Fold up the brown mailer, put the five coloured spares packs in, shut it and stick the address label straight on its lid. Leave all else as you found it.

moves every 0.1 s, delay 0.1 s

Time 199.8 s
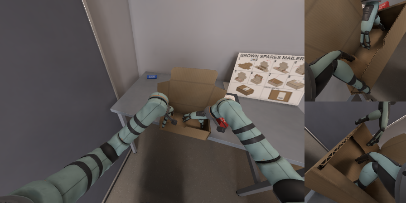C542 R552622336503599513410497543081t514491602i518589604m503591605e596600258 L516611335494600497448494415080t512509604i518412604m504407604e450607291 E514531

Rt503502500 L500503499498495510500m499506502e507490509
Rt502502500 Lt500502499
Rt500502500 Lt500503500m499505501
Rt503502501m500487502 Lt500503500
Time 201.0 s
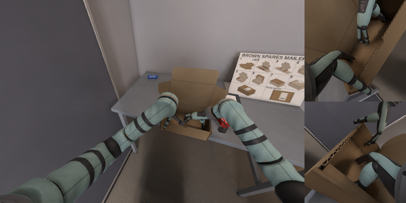C542 R554622335503599513410497544081t513492602i518589604m503588605e597600256 L518612334483598494453487413080t513511603i518411604m503412605e454603294 E514531

R516505491498503499500t503502500m501490502 L514499496499502500500 B501501515
R519505489499504499500t502501500m501490502 L516500495500503500500m499500500 B501502517
R520505488499504498500t500502500m501491502 L518500494500504500500 B502502519
R521505487498504498500t503501501 L519499493500504500500t501499500 B502502521
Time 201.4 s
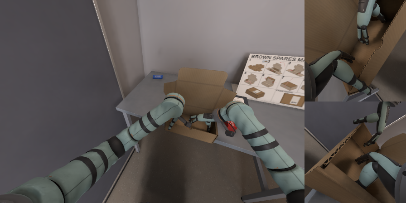C542 R561622331503599513413497549081t513493602i518589604m503588605e601600251 L524612332482598495449486415080t513511603i518411604m503412605e459602295 E514531

R522505487498505499500t502501500e509504485 L520499493500504500500 B501502522
R521505487498505499500m501492502 L519499493500504500500m499499500 B501502521
R519506486498504499500t499501500m500492501 L518499493500504499500m500499501 B502501521
R518505487498504498500t503501500m500493501 L517499493500504499500t499501500 B502501520
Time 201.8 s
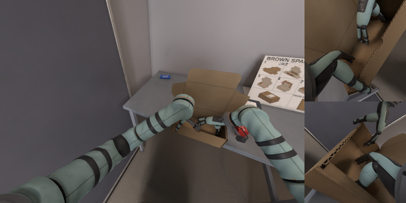C542 R569621326504599513416496554081t514492602i518589604m504588606e606601244 L533612329482598496443486419080t514510603i518411604m503411605e464600295 E514531

R517505488498504498500 L516500494500503500500 B501502518
R515505489498503499500m501494501 L513499494500502500500m499499500 B501502515
R511505491498503499500t502502501 L509499495500502500500 B501501512
R508505494t501501501m501495502 L507500497 B501500509
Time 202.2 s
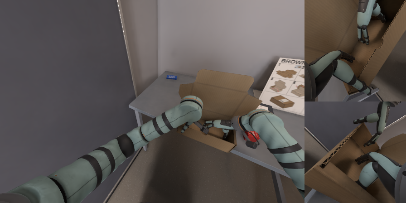C542 R576621321505599512419497558081t514492602i518589604m504588605e611601238 L540612326482598497439486422080t513511603i518411604m504410606e469598294 E514531

R505505495t499502501 L504499498500501500500 B501500506
Rt503502501m500496502 L501499499
Rt503501500m500496501 Lt500499500
R500505500498501498500t502501500m500497501 Lm498499499
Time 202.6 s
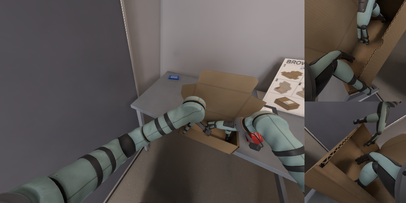C542 R577621320505599512419496559081t514492603i518589604m503587606e611601236 L542612325482598498438486423080t513511603i518411604m504410606e469597294 E514531

hold
Rt501502500m500498501
Rt499502500m500498501
Rt502501500m500499501
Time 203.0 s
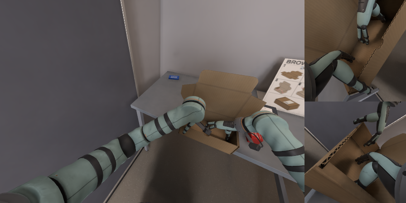C542 R577621320505599512420497559081t514492602i518589604m504588605e611601236 L542612326482598497438486423080t513510603i518411604m503410605e469597294 E514531

Lm499500500
R500505500t502501500m500499501
Rt501501500
R499499500500500500500t499502500m500500501 L499499500
Rt503501501
hold
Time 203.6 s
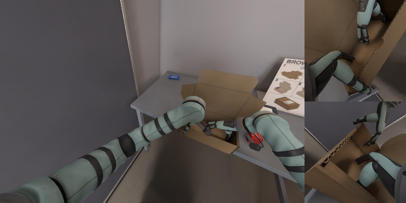C542 R577621320504599513420496559081t514493602i518589604m504588606e611601236 L541612325482598497438486423080t513510603i518411604m503410605e469597294 E514531

Rt502501501m499501500 Lm499500500
R499500499t501501500m499502499 Lm499500501
R499503499499500499500t498501500 Lm499501501
R499505499t502501500
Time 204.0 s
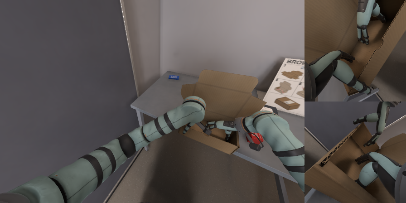C542 R577621320505599512420497559081t515493603i518589604m503589606e611600236 L541612325482598497438486423080t513510603i518411604m503410605e469597294 E514531

R499505499499500499500t502501500m500502500
R499505500
Rt502501500
Rt501501501m501502501 Lm499502500
Rt499501500
Rt503501500
Rt502501500m502502500 Lm499503500
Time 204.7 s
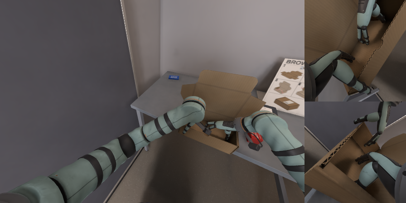C542 R577622320506599512419497559081t514493602i518589604m503589605e611600236 L542612326482598498438487423080t513510603i518411604m503409605e469597294 E514531

hold
Rt501501500m502502500 E499500
Rt499502501 E484501
Rt503501501 E455503
Rt502501501m502503501 E423505
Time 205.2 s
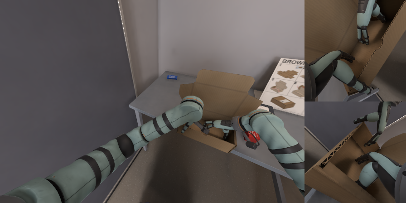C542 R574622323505599512418497557081t514492602i518589604m503589605e611600240 L538612327482598497441487421080t513510603i518411604m503410605e467597293 E512531

Rt502501500 Lm499502501 E402506
E399506
Rt500501500 E417505
Rt499501500 E449503
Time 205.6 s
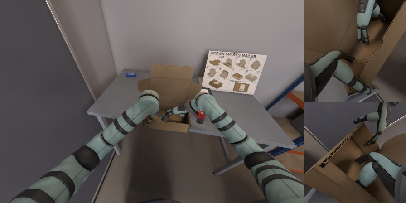C543 R531621344500599514402497521081t515493602i518589604m503589605e597600282 L496611334484598490476487404080t513510603i518411604m503410605e444596275 E489532

Rt502501500m502503500
hold
hold
Rt502501500 Lm500502500
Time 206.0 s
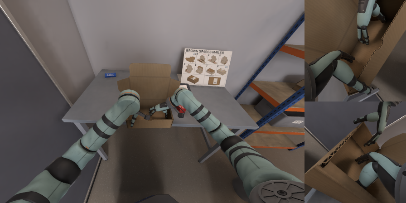C543 R517621347498599513400497508081t514493602i518589604m503589605e590600293 L483611332486598488488487402080t513510603i518411604m503410605e438596268 E482533

Rt501501501
Rt499501500
Rt502501500
Rm502504500
Rt501501501
hold
Rt499501500
Rt503501500
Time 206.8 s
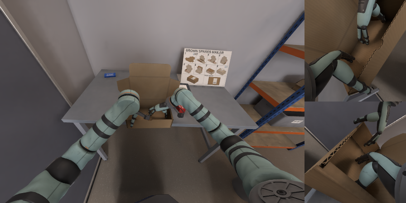C543 R516621347498599513400497508081t514492603i518589604m503590605e589600293 L483611332486598488488487402080t513510603i518411604m504411605e438596268 E482533

Rt502501500
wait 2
Rt500501500 Lm499501501
Rt499501500
Rt502501500
Rm502503500
Rt501501501
Rt502501501 Lm499501500
Rt501501501
Rt499501500 L500501499498499502500e501496503
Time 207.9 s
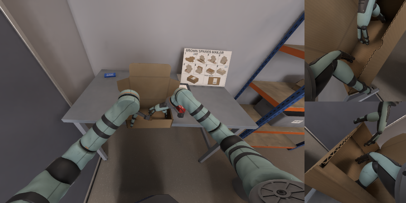C543 R516621347498599513400497508081t514493603i518589604m504590605e589600294 L483611332486598488488487402080t513510603i518411604m503411606e438596268 E482533

Rt502501500 L501504497493496506500e504486510
L502507494489493509500e506480514
Rt501501500 L501507492489494509500m499501500e506481512
Rt502501500m501502500 L498505493491495507500e504485509
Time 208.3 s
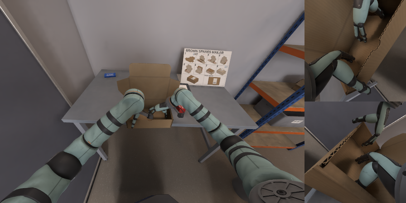C543 R516621347498599513400497508081t514493602i518589604m504590605e590600293 L484613331479595478495477403080t513510603i518411604m503410605e440592271 E482533

R499505499499500499500t501501500 L495503494495495503500e498491505
Rt499501500 L492503495499493501500e493497502
Rt503501500 L489503496501492499500m497504501e490499500
Rt502500500 L488503497501492499500m496505501e489499499
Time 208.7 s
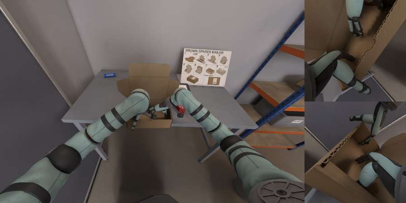C543 R516621347498599513400497509081t514493602i518589604m504591605e589600294 L483615328475592470504470405080t513510603i518411604m507407604e439587274 E482533

Rm501499501 L488503498501492499500m495506502e489499499
Rt501499500m500497501 L487504498501491499500m493507502e488499499
L486504498501490499500m491508502e487498499
Rm500496501 L486505498501491500500m489509503e489498499
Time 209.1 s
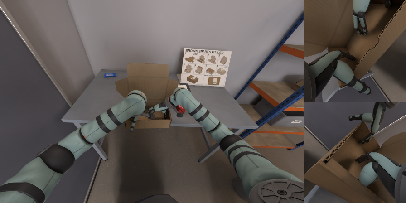C543 R516621347500599513400499508081t515497603i518589604m505594605e589599294 L480615327480594472511473404080t513510603i520411604m512407603e434587274 E482533

Rt498496499m499495501 Lm488510503
Rt502495499 Lm487510503
Rm499494501 L494504499498496501500m487511503
Rt502495499m499494501 Lm487512503
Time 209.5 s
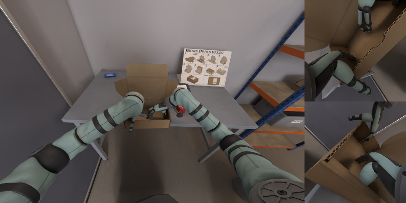C543 R516621347500599513400499508080t515498603i518589604m504593605e589599295 L479615327483595473516475404080t513511603i519411604m510407604e431586274 E482533

Rm499494501 Lm487513503
Rt500495499 Lm488513502
Rm499494501 Lm490510501
Rt498496499 Lm490508501
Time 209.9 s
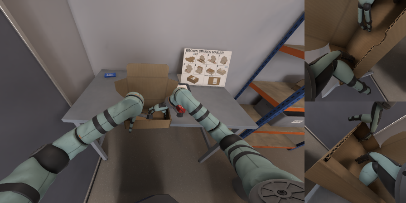C543 R516621347500599513400499508080t515498603i518589604m504591605e589599294 L478616327483594472517475405080t513511603i518411604m504413606e431586273 E482533

Rt501496499
Lm490506500
Rt500496499m500495501 Lm490505500
Rt501495499
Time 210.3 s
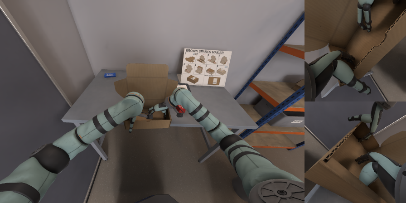C543 R516621347500599513400499508078t515498603i518589604m503589605e589599294 L478616327483594471517474405080t513510603i518411604m503414606e431586273 E482533

Rt500496499 L495500500m491503500
Rt498496499
Rt501495499 Lm491502499
Lm491501499
Rm501496501 Lm491500499
Rt500495499
Lm491499499
Rt498496499
Rt501495499 Lm491498499
Lm491498500
hold
Rt500495499 Lm491497500
hold
Rt498495499 Lm491496499
Rt501495499
Rm501496501 Lm491495499
hold
Rt500495499
Lm491494498
Rt498495499m501497501
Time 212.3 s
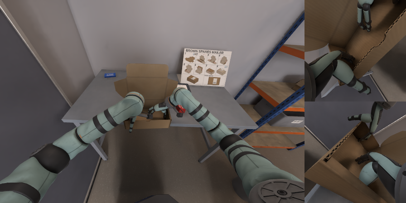C543 R516621347500599513400499509078t516499604i518589604m503589605e589599294 L479616327483594471517474405080t513510603i518411604m503412606e431586274 E482533

Rt501495499 Lm491494498
Lm491494498
Rm501497501
Rt500495499
hold
Rt497495499
Rt501494499 Lm492494499
hold
hold
Rt500494499
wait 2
Rt498495499
Rt501494499
hold
Rt500494499m501497500
Lm493494498
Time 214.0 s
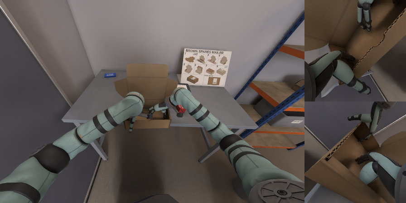C543 R516621347500599513400499509077t516499604i518589604m504589605e589599295 L478616327483594471517474405080t513510603i518411604m503410605e432586274 E482533

Rt497495498
Rt501494499
hold
Rt501495499m501499501
hold
Rt497495499m501500501
Rt501495499
Rt500495499m501500500 Lm492494499
Rt497495499
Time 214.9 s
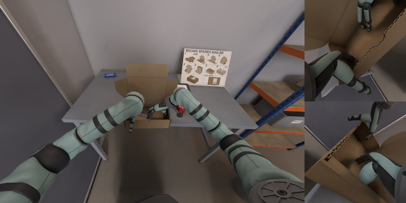C543 R516621347500599513400499509077t516499604i518589604m504589606e589599295 L478616327483594471517474405080t513510603i518411604m504410605e432586274 E482533

Rt501494499
Rt500495499m500501500
Rt498495498
hold
Rt500495498
Rt498495499m501501500
Rt502494499m501502500
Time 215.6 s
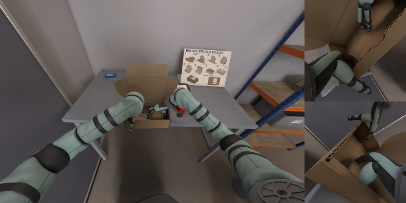C543 R516621347500599513400499509077t515499604i518589604m503589605e589599295 L478616327483594471517474405080t513510603i518411604m504410605e432586274 E482533

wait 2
Rt500494499 Lm492495498
hold
Rt498495499m501502500
Rt501494499
Lm492496499
hold
Rm500501500
Rt499494499 Lm492497500
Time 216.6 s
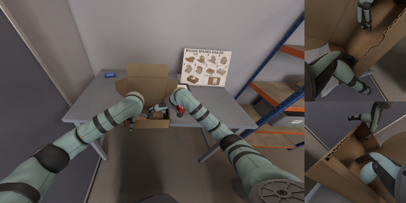C543 R516621347500599513400499509077t515500604i518589604m504590605e589599295 L478616327483594471517474405080t513510603i518411604m504409605e432586274 E482533

Rt498494498
Rt501494499
Rt501494498m500500501
Rt500494499
hold
Rt498495499 Lm492497499
Rt502495499m500500499
Rt501495499 Lm492498499
Rt499495499
Rt501494499
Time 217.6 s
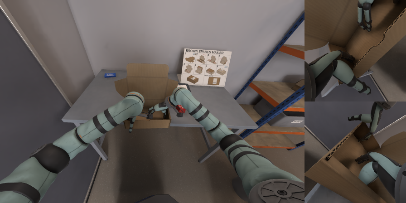C543 R516621347500599513400499508078t516499604i518589604m504590605e589599295 L478616327483594471517474405080t513510603i518411604m504410605e432586274 E482533

hold
Rt500497501i500498501m500498501
R498505500t498503501i500495501m500494501 L497503500
R493504499t497502500 L498507500e498499500
R489491500t497502499i500495500m500495500 L498507501m492499500e498498501
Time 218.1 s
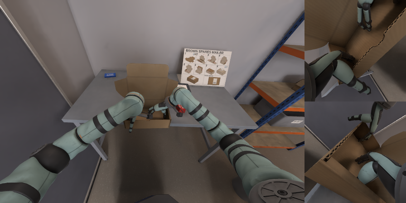C543 R515620347501599513400500509077t516498605i518587605m504588605e589599295 L478616327483594471517474405080t513510603i518411604m503410605e432586274 E482533

R487474501500499503500i500495500m500495500
R484463504500498508500t499504500i500495500m500495500 Li502499500
R481462507499496514500t500506500i500495500m500495500
R479464508499495518500t500506500i500495500m500495500 Li503499500
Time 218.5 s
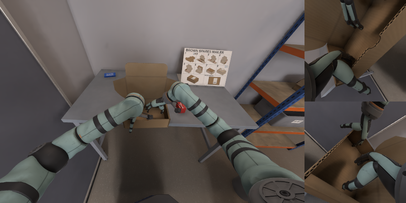C544 R510611347495599512400494507068t513501604i517580605m503582605e586595299 L478617327483594472518475405080t512511603i516412604m499409605e431585273 E482533

R477467509499495519500t500505500i500495500m500495500e480504506 Lt501500500m497500500
R475475507499496515500t500505500i500495500m500495500e477505506 L498503498i504499500m498500500
R474484504500497510500t500505500i500495500m500495500e477503505
R475492501500499506500i500495500m500495500 Li505499500m499501500
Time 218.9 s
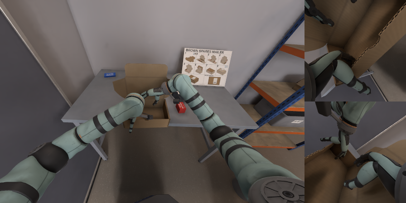C544 R499598351469595509405469501055t513507604i517574605m503576605e578595302 L478617327483594472519475405080t513511603i516411604m499409605e431585273 E482533

R476497499t500504500i500495500m500495500 Lm499501500
R477499499t500504500i500495500m500495500 Lm500501500
R478501499501500500500i500495500m500495500 Lt501499499
R478501498t500504500i500495500m500495500 Lt501498499m500502500
